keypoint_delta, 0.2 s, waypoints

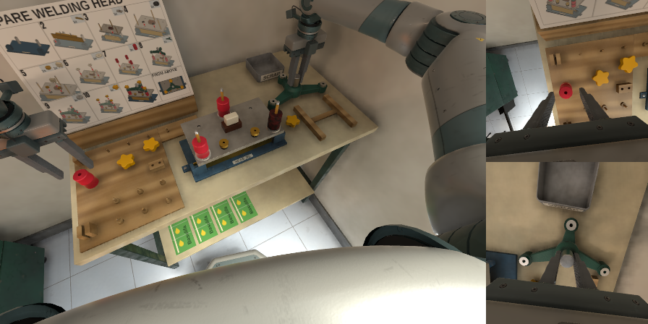R 200 491 669, 0 100 0, 90 0 44, 31. L -450 465 266, 0 100 0, 90 0 44, 63. Base. Camera 548, 0 85 52, 100 0 0

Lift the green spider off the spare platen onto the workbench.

R500506500528500514472500486 L500500501499500499500499497 B500500500
